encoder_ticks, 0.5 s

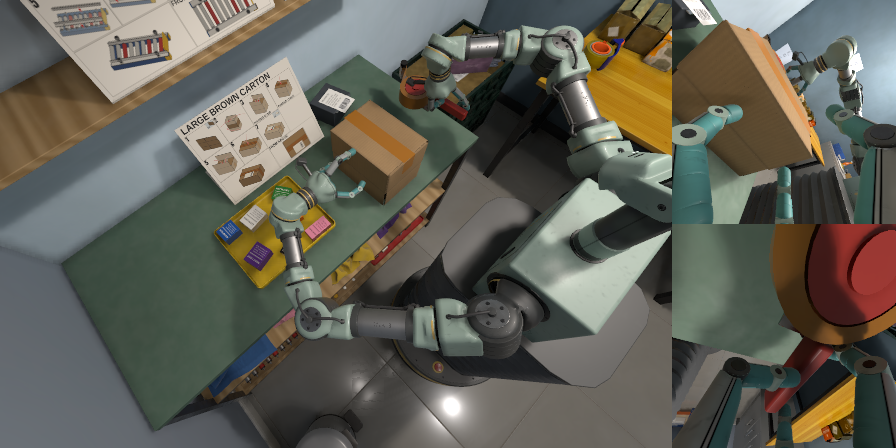R joints 107 36 -109 81 -124 121 -89, 555 -306 958, -10 -26 -96, 0 -96 26, 81, tips 0 10 124, 37 37 147, -72 43 146. L joints 65 44 -61 80 -53 72 -97, 568 104 1011, 1 -99 -14, 0 -14 99, 104, tips 0 60 147, 52 -30 146, -52 -30 147. Torso joints 306. Base. Camera 188 458 1782, 33 -24 -91, -68 -73 -5
3266,2454,808,2968,633,3426,1037,81,0,10,124,37,37,147,-72,43,146,2786,2549,1356,2954,1445,2867,939,104,0,60,147,52,-30,146,-52,-30,147,306,0,0,2048

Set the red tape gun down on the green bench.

3269,2460,812,2984,628,3423,1052,66,0,25,105,31,10,146,-70,29,149,2783,2552,1359,2959,1448,2866,937,105,0,60,147,52,-30,146,-51,-30,147,306,23,-8,2048
